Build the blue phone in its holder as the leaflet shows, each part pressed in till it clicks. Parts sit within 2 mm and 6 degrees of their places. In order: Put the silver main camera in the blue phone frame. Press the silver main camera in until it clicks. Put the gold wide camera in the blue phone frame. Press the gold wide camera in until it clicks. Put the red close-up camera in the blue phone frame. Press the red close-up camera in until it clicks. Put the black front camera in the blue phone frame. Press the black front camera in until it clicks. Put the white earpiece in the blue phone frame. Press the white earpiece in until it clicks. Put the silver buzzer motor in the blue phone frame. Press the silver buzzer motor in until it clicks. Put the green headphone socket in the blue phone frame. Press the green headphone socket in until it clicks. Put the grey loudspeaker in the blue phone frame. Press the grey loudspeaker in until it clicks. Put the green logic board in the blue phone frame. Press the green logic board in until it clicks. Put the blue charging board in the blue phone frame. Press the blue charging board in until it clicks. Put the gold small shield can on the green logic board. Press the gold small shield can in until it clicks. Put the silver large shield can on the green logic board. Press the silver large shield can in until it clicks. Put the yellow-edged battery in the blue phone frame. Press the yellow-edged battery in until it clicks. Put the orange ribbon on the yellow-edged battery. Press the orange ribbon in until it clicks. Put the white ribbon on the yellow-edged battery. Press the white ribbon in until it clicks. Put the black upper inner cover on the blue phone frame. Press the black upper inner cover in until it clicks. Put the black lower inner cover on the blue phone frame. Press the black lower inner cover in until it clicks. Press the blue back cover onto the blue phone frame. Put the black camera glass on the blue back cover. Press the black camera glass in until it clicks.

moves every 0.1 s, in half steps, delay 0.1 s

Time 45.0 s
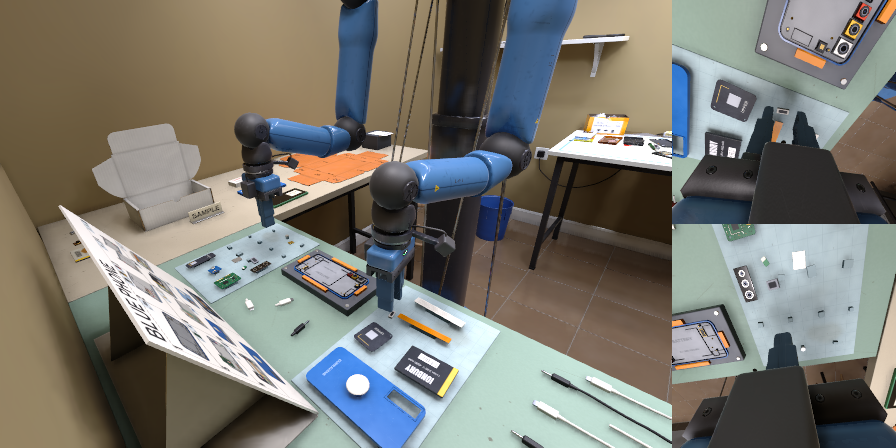C528 R450594436501600499430501571000e507552490 L519607370500600500556500583028e584553417

R436492562
R455494543
R477496523
hold
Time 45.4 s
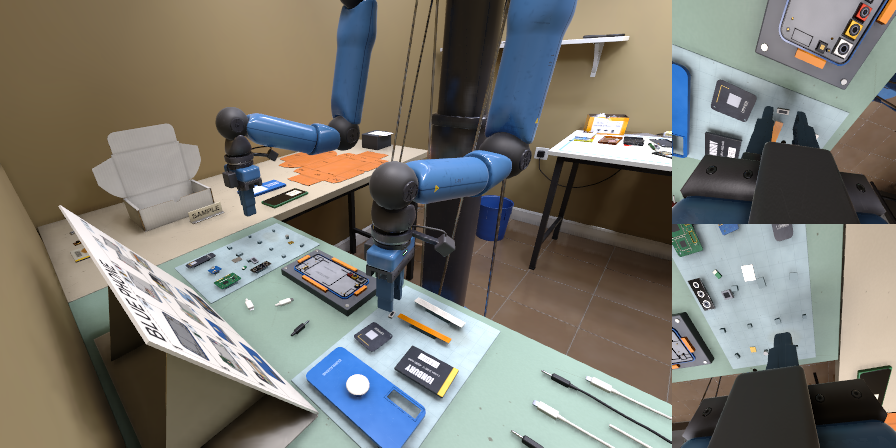C528 R437592448500600499430501571000e503552491 L519607370500600500556500583028e584553417

R498500500
hold
L500502500
L500516500
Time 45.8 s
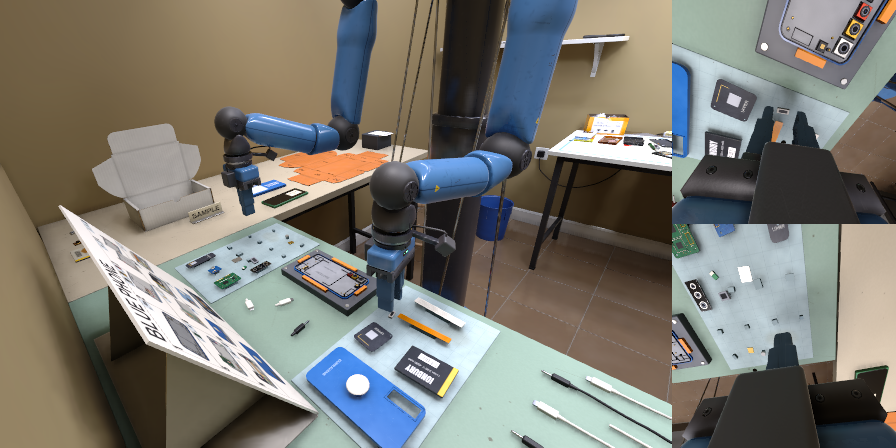C528 R437592448500600500430500571000e503552491 L519607370500600500556500583028e584553417

L502530500
L502530500
L502522500
L500510500
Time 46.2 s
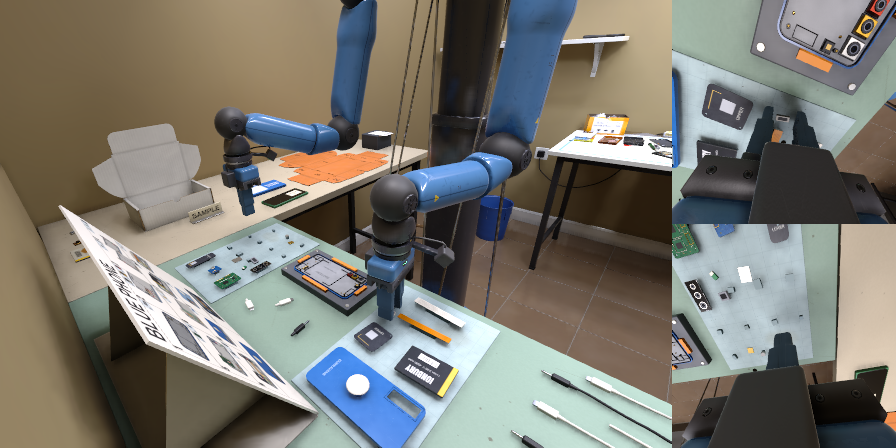C528 R437592448500600500430500571000e503552491 L519613370500600500556500583028e584553417

L500502500
hold
L500500500500500500486
hold
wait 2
